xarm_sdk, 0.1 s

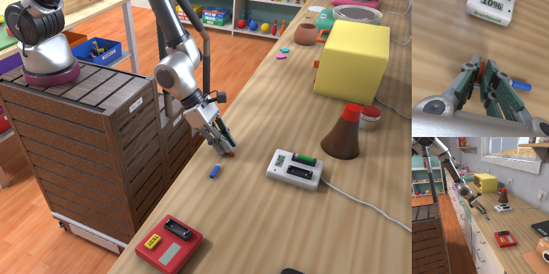R 309 584 812, 0 62 -79, 100 0 0, 12. Camera 960 822 1398, -71 -32 -63, -42 91 0
arm.set_servo_cartesian([309.4, 583.9, 811.8, -179.8, -38.1, 89.6])
arm.set_gripper_position(94)

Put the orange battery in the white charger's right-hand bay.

arm.set_servo_cartesian([309.8, 584.3, 815.1, -179.8, -38.1, 89.6])
arm.set_gripper_position(0)
